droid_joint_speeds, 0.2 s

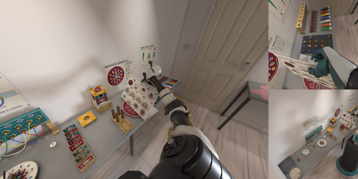R joints 31 57 73 41 -76 105, 523 -662 276, 71 28 -64, -11 -86 -50, 28, tips 16 27 125, 22 70 125, 3 71 124, -12 76 122, -28 78 109. Torso joints 417. Base. Head -45 35. Camera 56 -69 717, 58 -58 -58, -71 -71 0

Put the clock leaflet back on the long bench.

[0.00, 0.00, 0.00, 0.00, 0.00, 0.00, 0.92, 0.007, 0.050, -0.011, -0.006, -0.027, -0.006, 0.003, -0.026, -0.008, 0.000, 0.000, 0.000, 0.000, 0.000, 0.000, 0.000, 0.000, 0.000, 0.00, 0.00, 0.00]
